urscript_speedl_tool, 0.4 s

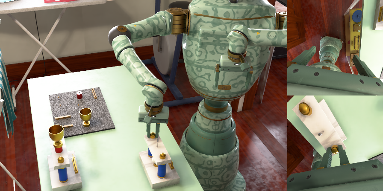R 50 997 1154, 0 100 0, -100 0 5, 21. L 362 856 1297, 0 100 0, -100 0 5, 110. Base. Camera 1139, 1 58 82, 100 -1 0

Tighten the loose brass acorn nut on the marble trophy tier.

speedl(in_tool([0.002, 0.000, -0.002, 0.00, 0.01, 2.26]), a=5) # right
rq_move(255) # right
speedl(in_tool([0.000, 0.000, 0.000, 0.00, 0.00, 0.00]), a=5) # left
rq_move(0) # left
set_base([0.000, 0.000, 0.000])
